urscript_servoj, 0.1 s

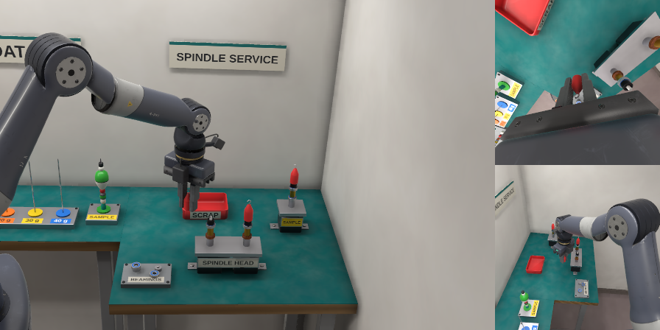R joints -18 44 71 0 65 -20, 554 164 130, -1 0 -100, 62 -78 -1, 19. Torso joints 490. Base. Camera 186 -1042 921, 34 81 -48, 93 -36 6
servoj([-0.3192, 0.7733, 1.2437, 0.0013, 1.1382, -0.3517])
rq_move(211)
set_torso([0.490])
set_base([0.000, 0.000, 0.0000])

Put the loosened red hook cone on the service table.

servoj([-0.3360, 0.7940, 1.2628, 0.0009, 1.0901, -0.1854])
rq_move(255)
set_base([0.000, 0.000, 0.0001])
